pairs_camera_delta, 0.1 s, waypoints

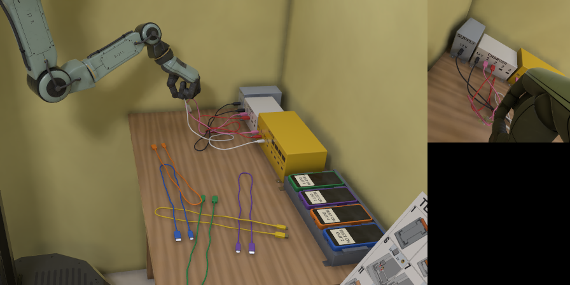R -100 -146 1682, -7 85 53, 100 7 2, 0, tips 23 48 130, 26 63 132, 8 54 76, -13 51 68. Base. Camera 830, 5 -87 -49

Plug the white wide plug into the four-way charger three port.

position x=+0 y=+0 z=+0 grip=+1 thumb thumb_x=+2 thumb_y=+16 thumb_z=-10 index index_x=+3 index_y=-16 index_z=-11 middle middle_x=+0 middle_y=+0 middle_z=+0 ring ring_x=+0 ring_y=-1 ring_z=+2 | base forward=+0 left=+0 turn_left=+0.0
